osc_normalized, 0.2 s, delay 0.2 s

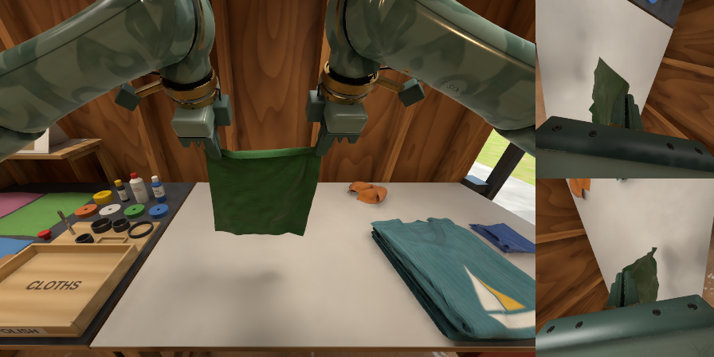R 540 -104 1204, 50 0 -87, -87 0 -50, 3. L 540 104 1198, 50 0 -87, 87 0 50, 3. Base. Head 0 29. Camera 186 2 1329, 88 0 -48, 0 -100 0

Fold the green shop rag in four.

[0.000, 0.000, 0.000, 0.000, 0.000, 0.000, 1.00, 0.000, 0.000, 0.000, 0.000, 0.000, 0.000, 0.90, -0.006, 0.021, 0.000, 0.000, 0.000]
